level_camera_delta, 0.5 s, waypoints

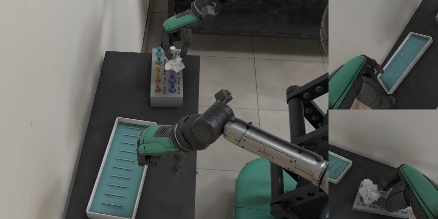R 27 822 913, -6 96 -26, -97 0 23, 9, tips 13 28 126, 24 54 126, 7 51 127, -10 43 56, -21 41 51. L -12 800 552, -7 99 -7, 88 2 -48, 39, tips 15 -9 124, 15 -84 126, 7 -43 74, -10 -40 66, -21 -39 60. Base. Camera 960, 0 75 66, 100 0 0

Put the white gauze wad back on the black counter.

R500514391502564499491t504525492i497488496m497487493r499501499l500500499 L499504451510482493499t500500500i499499500m500500500r500500499l500500500 B500500500
